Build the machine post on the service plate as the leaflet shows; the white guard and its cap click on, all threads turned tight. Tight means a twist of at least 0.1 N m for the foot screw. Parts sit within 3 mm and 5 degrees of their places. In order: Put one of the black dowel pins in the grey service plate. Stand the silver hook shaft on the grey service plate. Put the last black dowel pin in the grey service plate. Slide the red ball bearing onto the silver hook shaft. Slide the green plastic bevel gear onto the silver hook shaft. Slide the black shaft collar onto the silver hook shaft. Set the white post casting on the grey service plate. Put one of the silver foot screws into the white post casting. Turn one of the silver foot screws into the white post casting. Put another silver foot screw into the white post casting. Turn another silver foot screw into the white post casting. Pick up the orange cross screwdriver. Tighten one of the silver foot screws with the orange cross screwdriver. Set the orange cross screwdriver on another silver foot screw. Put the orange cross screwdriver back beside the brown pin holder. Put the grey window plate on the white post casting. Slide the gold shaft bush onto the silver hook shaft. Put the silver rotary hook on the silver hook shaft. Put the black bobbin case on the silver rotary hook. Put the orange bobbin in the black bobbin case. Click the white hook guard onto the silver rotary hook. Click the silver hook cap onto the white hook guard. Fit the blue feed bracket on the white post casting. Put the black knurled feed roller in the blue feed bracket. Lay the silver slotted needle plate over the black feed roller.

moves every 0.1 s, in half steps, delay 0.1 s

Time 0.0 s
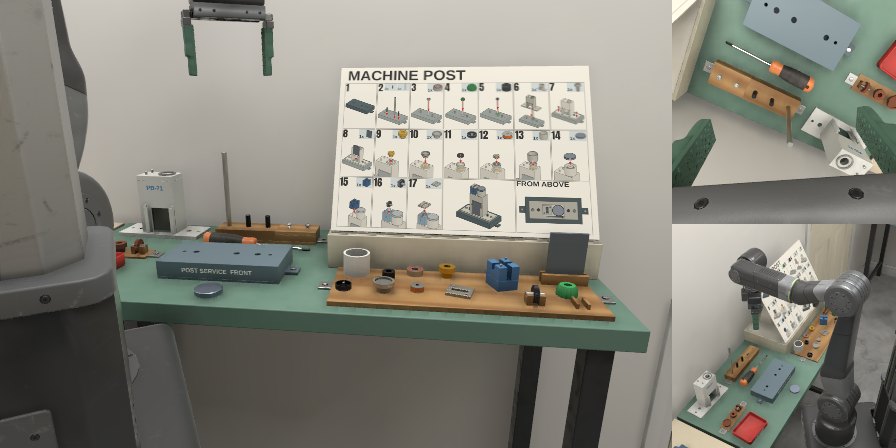C516 R459498453500600500409500459110e426427368

hold
R500498502
R501496506
R504516513
R508550523500500500460
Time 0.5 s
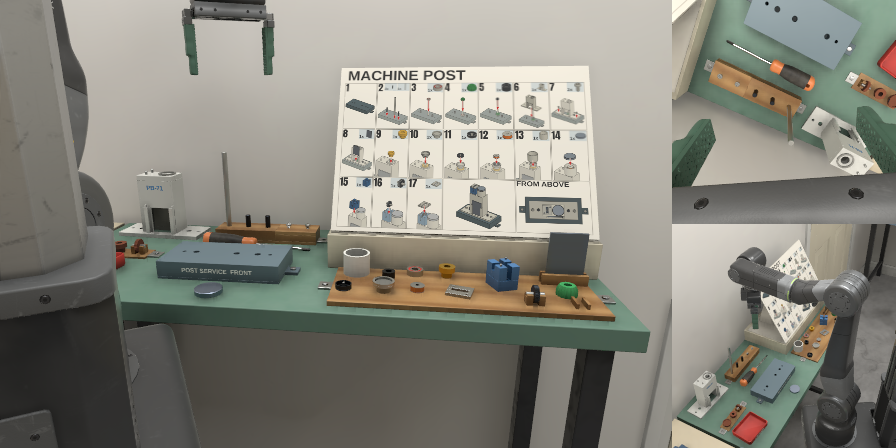C516 R460499455500600500409500459110e427427369

R509578531500502500460
R510590535500502500460
R512594534500500500460
R512596534500500500474
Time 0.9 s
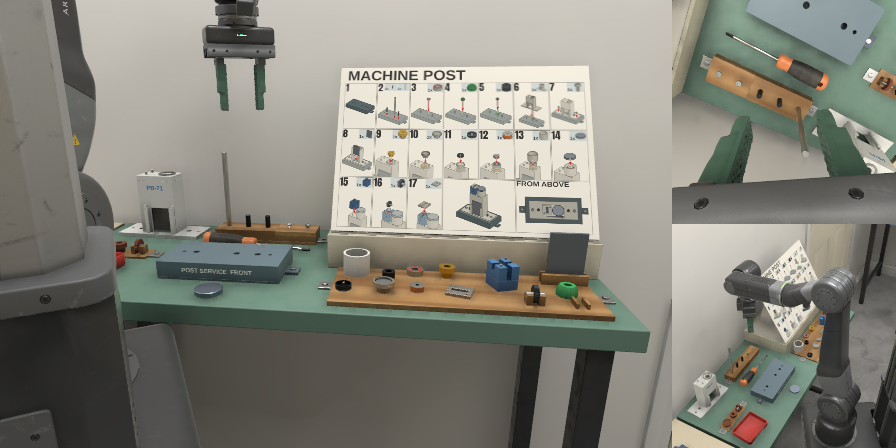C516 R462518462500600499409499459030e429429381

R510596535502502500500
R510596535
R512594533
R512594534
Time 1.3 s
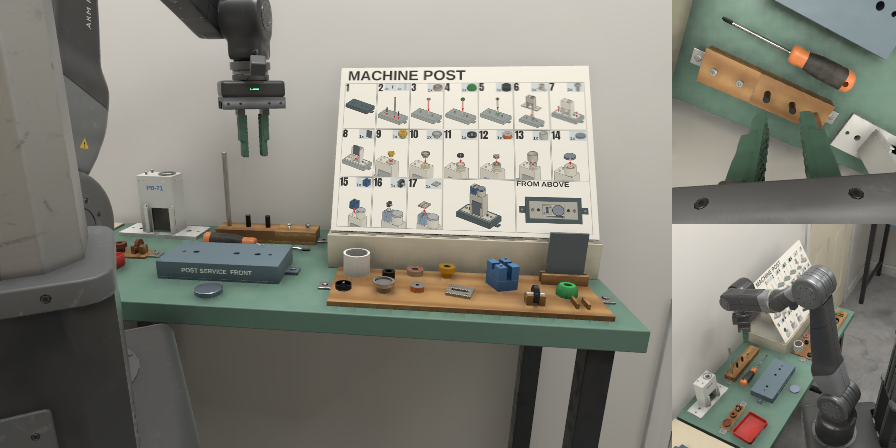C516 R465539469500600500408499460024e433433397

R512588533502502498500
R509580527
R505562517
R504544510500500500500
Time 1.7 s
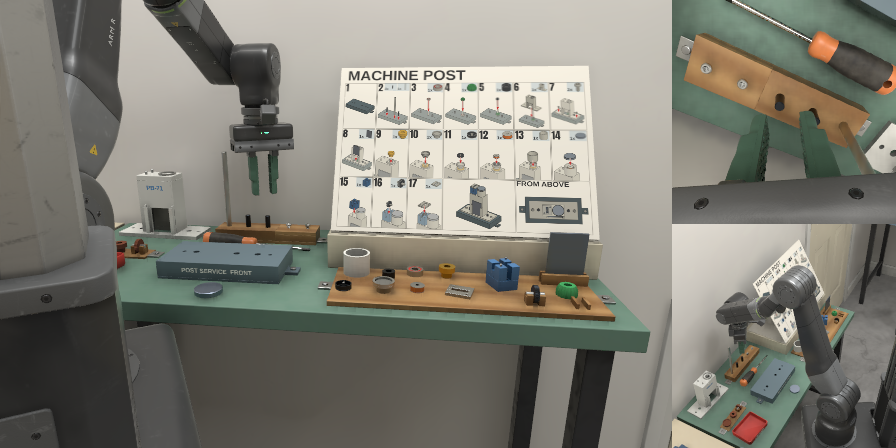C516 R467556476500600500408500461024e436439411

R500524502
hold
hold
hold
